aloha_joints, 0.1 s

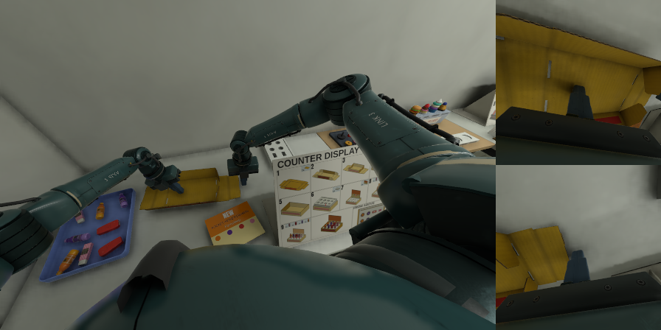R joints 89 30 -125 84 -86 56 -110, 485 -186 26, -1 -2 -100, -28 -96 2, 0. L joints 67 13 -88 47 -84 66 12, 559 62 15, -8 -33 -94, -27 -90 34, 0. Torso joints 445. Base. Head -24 47. Camera 99 -32 573, 62 -28 -73, -41 -91 0
[1.178, 0.228, -1.539, 0.815, -1.469, 1.160, 0.212, 0.00, 1.560, 0.517, -2.186, 1.470, -1.509, 0.976, -1.919, 0.00, 0.445, 0.000, 0.000, 0.000, -0.420, 0.822]

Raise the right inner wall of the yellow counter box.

[1.164, 0.212, -1.541, 0.782, -1.470, 1.150, 0.195, 0.00, 1.535, 0.510, -2.179, 1.440, -1.501, 0.964, -1.942, 0.00, 0.444, 0.000, 0.000, 0.000, -0.418, 0.821]
